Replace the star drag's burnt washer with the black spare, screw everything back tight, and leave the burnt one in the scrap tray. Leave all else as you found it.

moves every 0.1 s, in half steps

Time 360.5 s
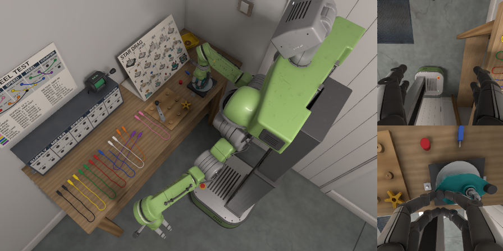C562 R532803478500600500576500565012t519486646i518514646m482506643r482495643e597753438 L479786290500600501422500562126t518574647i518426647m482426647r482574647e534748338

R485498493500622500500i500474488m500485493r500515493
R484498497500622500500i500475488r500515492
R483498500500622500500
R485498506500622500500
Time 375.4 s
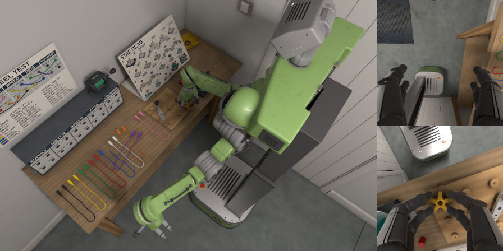C562 R515812449500600500417499445027t518479647i518521647m482522646r482478647e589766434 L479786290500600501422500562126t518574647i518426647m482426647r482574647e534748338

R503526501
R503520501
R502510499
R502504499
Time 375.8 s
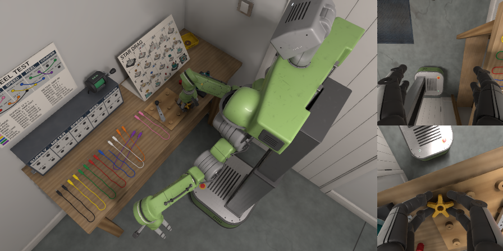C562 R515816449500600500417499444027t518479647i518521647m482522646r482478647e589766434 L479786290500600501422500562126t518574647i518426647m482426647r482574647e534748338

hold
hold
Rt500503500i500497500m500498500r500503500
R503498501t500505500i500495500m500495500r500505500
Rt500505500i500495500r500505500
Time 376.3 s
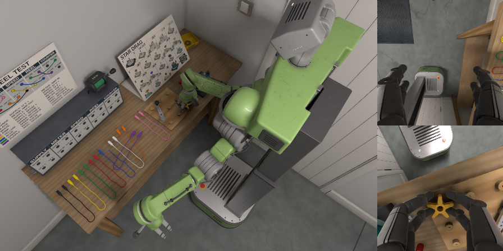C562 R514816449499600500417499444022t518481647i518519647m482520646r482480647e589767434 L479786290500600501422500562126t518574647i518426647m482426647r482574647e534748338

Rt500505500i500495500m500495500r500505500
Rt500505500i500495500m500501500r500500499
Rt500505500i500495500r500500499
Rt500505500i500495500
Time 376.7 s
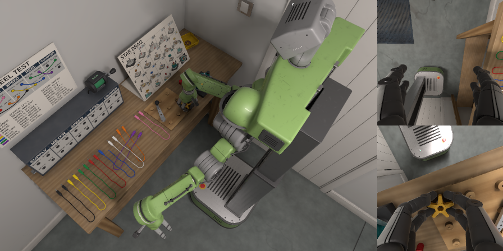C562 R514816449499600500417499444010t518487647i518514647m482520647r482481647e589767434 L479786290500600501422500562126t518574647i518426647m482426647r482574647e534748338

Rt500502499i500496498m500493498r500507498
Rt500505497i500490495m500485495r500514496
Rt500510494i500484492m500479492r500521492
R503496501t500510495m500479492r500522492
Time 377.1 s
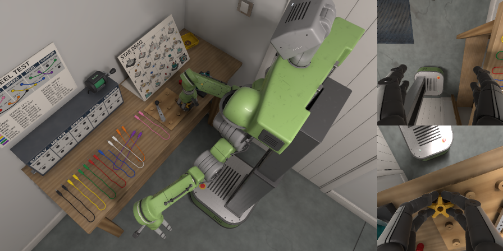C562 R514816449499600500417499444002t518491645i518509645m482518646r482482646e589767434 L479786290500600501422500562126t518574647i518426647m482426647r482574647e534748338

R503484501
R504470500500494500500r500521491
R508456510500474500500m500480492
R511446519500448500500
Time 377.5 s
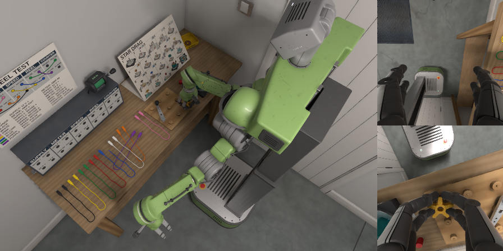C562 R515812449499600500419499441001t518491645i518509645m482518646r482483646e589766434 L479786290500600501422500562126t518574647i518426647m482426647r482574647e534748338

R516446532500422500500
R522452541502404499500
R523458545502396499500
R523464545502396499500
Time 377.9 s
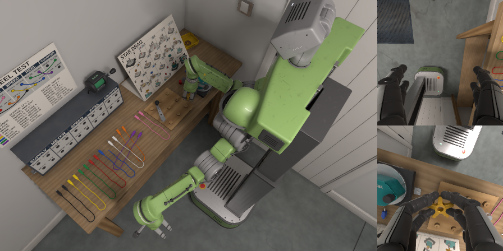C562 R519800457499600500475499403001t518491645i518509645m482518646r482483646e589762436 L479786290500600501422500562126t518574647i518426647m482426647r482574647e534748338

R522470543502394499500
R522474543502394499500
R522476541502394499500
R522478541502394499500
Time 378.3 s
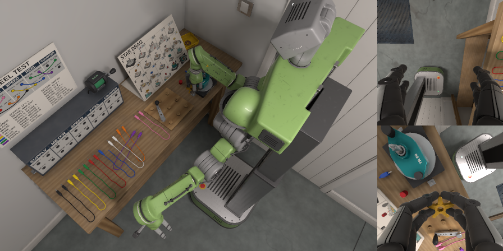C562 R523795466499600500549500413001t518491645i518509645m482518646r482483646e591756438 L479786290500600501422500562126t518574647i518426647m482426647r482574647e534748338

R522478541500394500500
R522480543500394500500
R522480543502394499500
R523482545503394501500
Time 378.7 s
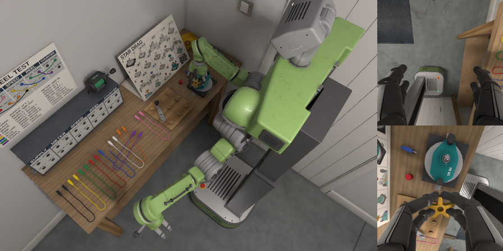C562 R527791475500600499596500471001t518491645i518509645m482518646r482483646e592749440 L479786290500600501422500562126t518574647i518426647m482426647r482574647e534748338

R526482546503396501500
R526484548502396499500
R528486553502396499500
R529492555500400500500t500507496i500488494r500522490
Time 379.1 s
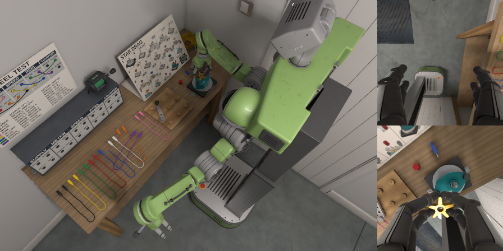C562 R531788484500600500593500537001t518491645i518509645m482518646r482483646e593743442 L479786290500600501422500562126t518574647i518426647m482426647r482574647e534748338

R526500552500414500500
R523510545500434500500
R514520527501460502500
R508526510503482501500
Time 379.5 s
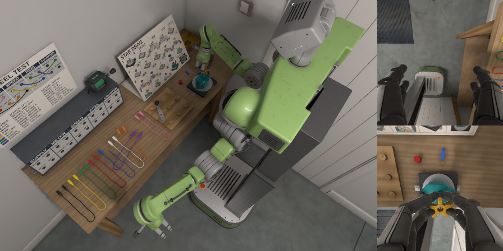C562 R536789494500600499557501582001t518491644i518509644m482518646r482483646e593741445 L479786290500600501422500562126t518574647i518426647m482426647r482574647e534748338

R504518500
hold
R501500497500500500500
hold
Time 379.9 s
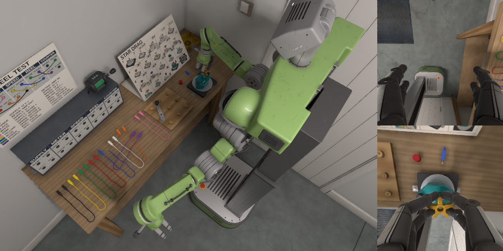C562 R536792494500600500555500583001t518491644i518509644m482518646r482483646e594742445 L479786290500600501422500562126t518574647i518426647m482426647r482574647e534748338

R503502501
R503514501496500495500t500507498i500489495m500479491
R500528500494500489500
R498530501
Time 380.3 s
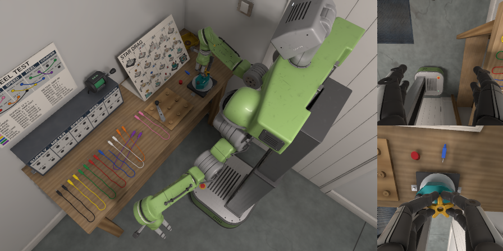C562 R536795494504600498555500584001t518491645i518509645m482518646r482483646e592742446 L479786290500600501422500562126t518574647i518426647m482426647r482574647e534748338

R500526500499500496500
R502514499
hold
hold
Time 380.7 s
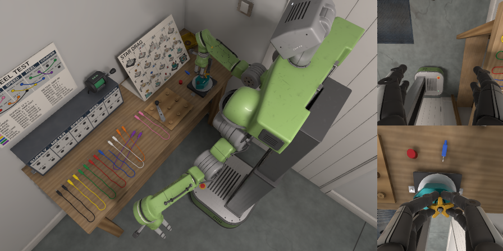C562 R536799495506600497555499584001t518491645i518509645m482518646r482483646e591743447 L479786290500600501422500562126t518574647i518426647m482426647r482574647e534748338

hold
R504500499503504508500
R506502500506516511500
R508502504505552509500
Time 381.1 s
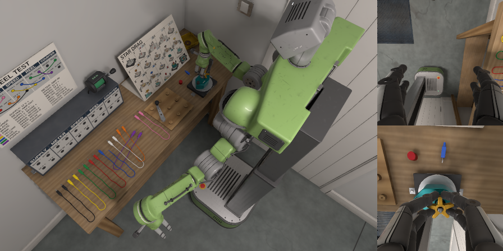C562 R536799495501600499559500581001t518491645i518509645m482518646r482483646e593745445 L479786290500600501422500562126t518574647i518426647m482426647r482574647e534748338

R510502505501590504500
R513502506500610500500i500489495
R514502503500614500500
R515502501500616500500r500522490
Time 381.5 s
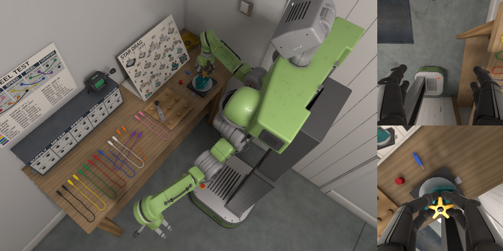C562 R537799496500600500595500532001t518491645i518509645m482518646r482483646e594748445 L479786290500600501421500562126t518574647i518426647m482426647r482574647e534748338

R516502498500616500500
R515502494500614500500
R514502493500614500500
R512502491500614500500i500489496
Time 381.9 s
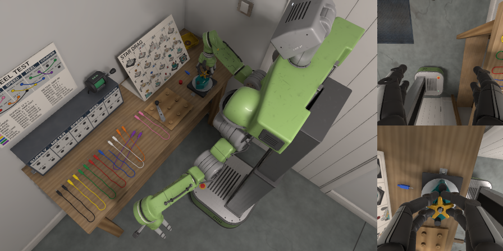C562 R540799495499600500582501442001t518491645i518509645m482517646r482483646e596752444 L479786290500600501422500562126t518574647i518426647m482426647r482574647e534748338

R511502490499614498500
R508502486497614499500
R506502487497614499500
R503502486499614498500
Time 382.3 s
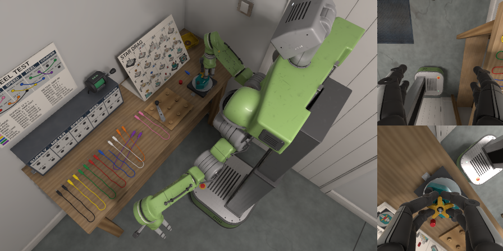C562 R541799493499600500513500401001t518491645i518508645m482517646r482483646e597756443 L479786290500600501422500562126t518574647i518426647m482426647r482574647e534748338

R500502487499614498500
R498502488500614500500
R496502489498614501500
R494502489498614501500
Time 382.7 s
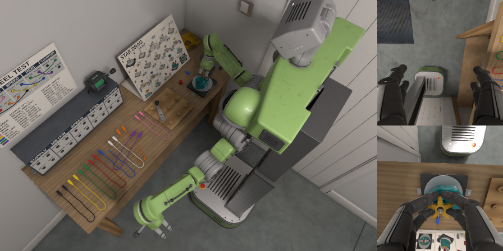C562 R541799491499600500435500424001t518491645i518509645m482517646r482483646e596759442 L479786290500600501422500562126t518574647i518426647m482426647r482574647e534748338

R493502492497614499500
R490502495497614499500r500523489
R490502497498614501500
R489502500498614501500
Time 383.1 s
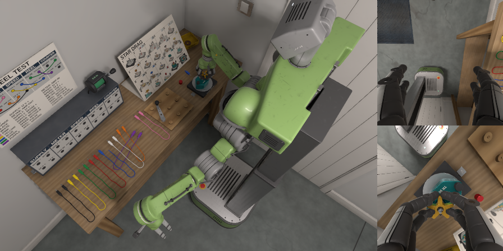C562 R539799490499600500400499497001t518491645i518509645m482517646r482483646e595762443 L479786290500600501422500562126t518574647i518426647m482426647r482574647e534748338

R490502502498614501500
R491502505498614501500
R492502507498608501500t500505497i500492496m500484494r500518492
R498498505499568498500t500502499i500497499m500494498r500506498
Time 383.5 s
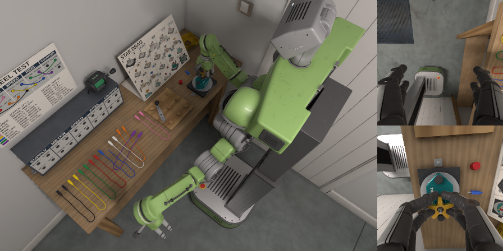C562 R536799491499600500429499571001t518491645i518509645m482517646r482483646e592764445 L479786290500600501422500562126t518574647i518426647m482426647r482574647e534748338

R501492502500526500500t500499500i500501500m500501500r500499500
R502480499t500499500i500501500m500501500
R504468499498492501500t500498500i500502500m500501500r500498500
R507474495500452500500t500498500i500502500m500502500r500499500
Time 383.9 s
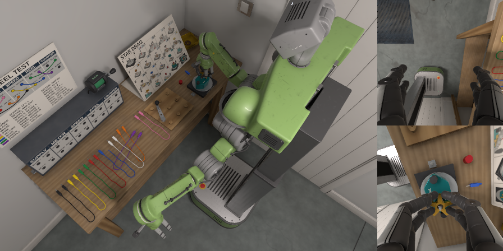C562 R536796491500600500436500577005t518489645i518510646m482519646r482481646e592761445 L479786290500600500422500562126t518574647i518426647m482426647r482574647e534748338

R511490494500412500500t500491500i500509500m500506500r500494500
R511498496500390500500t500491501i500509501m500505501r500495501
R512500498500386500500i500508501m500502501r500497501
R513500500501384502500t500496501i500505501m500499501r500501501
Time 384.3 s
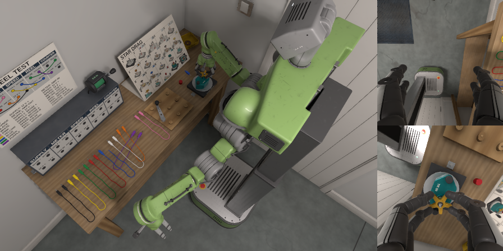C562 R538795490500600500401500516022t518480646i518519646m482524647r482476647e594758444 L479786290500600501421500562126t518574647i518426647m482426647r482574647e534748338

R513500501501384502500m500497500r500502500
R514500503500386500500
R515500505502386499500
R512498508502386499500
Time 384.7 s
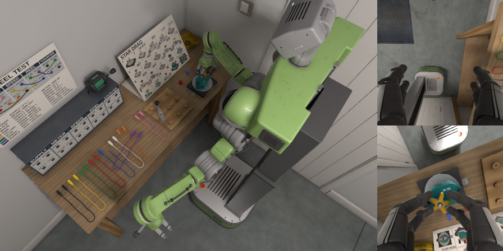C562 R540795491500600500422500437026t518479647i518521647m482522647r482478647e596755443 L479786290500600501422500562126t518574647i518426647m482426647r482574647e534748338

R510498509500386500500
R506498511500386500500
R504500511501384502500
R502500512501384502500
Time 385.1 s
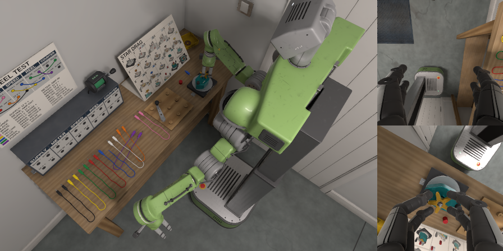C562 R541795493500600499495499400026t518479647i518521647m482522647r482478647e597751443 L479786290500600501422500562126t518574647i518426647m482426647r482574647e534748338

R502500510500386500500
R497498510503386501500
R495498510503386501500
R495498508501386502500
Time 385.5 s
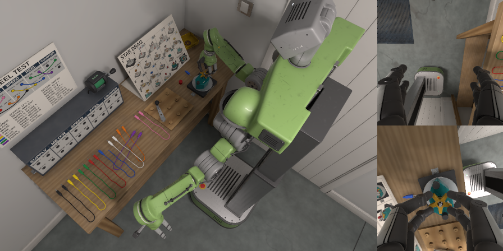C562 R540795495500600500563500423026t518479647i518521647m482522647r482478647e596747444 L479786290500600501422500562126t518574647i518426647m482426647r482574647e534748338

R493498505500386500500
R492500503501384502500
R492500501501384502500
R491498499501386502500
